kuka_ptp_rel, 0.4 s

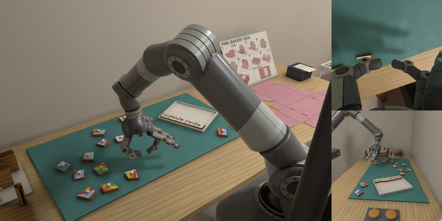R joints -44 39 -35 100 0 67 93, 563 125 81, -12 -13 -98, -33 -93 17, 21, tips 0 -23 157, 30 122 159, 0 21 160, -30 125 157. Torso joints 769. Base. Camera -216 596 806, 70 -51 -51, -59 -81 0

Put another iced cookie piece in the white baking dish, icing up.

PTP_REL {A1 -4.01, A2 4.77, A3 0.15, A4 -2.81, A5 4.97, A6 2.31, A7 12.83}
GRIP(21.3)
